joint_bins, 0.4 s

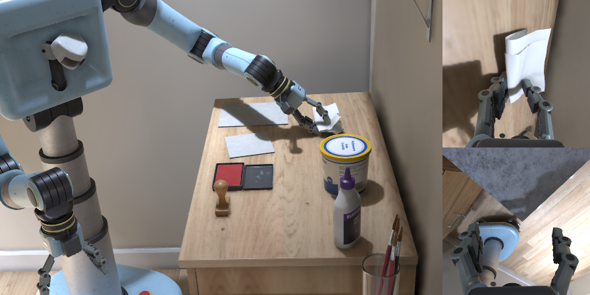R joints 30 0 87 0 -115 0, 513 -241 -14, -2 0 -100, 0 -100 0, 104. L joints -3 48 108 11 -71 150, 471 554 23, 52 47 -71, 53 48 70, 22. Torso joints 422. Camera 1514 -591 807, -70 53 -47, 64 76 -9

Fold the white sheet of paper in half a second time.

128 128 128 128 128 128 255 133 129 124 132 127 124 102 128
